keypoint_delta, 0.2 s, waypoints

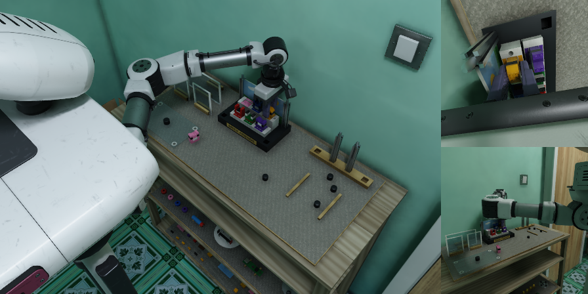R 125 851 895, -1 100 0, -69 -1 -73, 21. Base. Camera 946, -3 75 66, 100 4 0

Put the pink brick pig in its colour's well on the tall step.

R501471500498499500498499500 B500500500
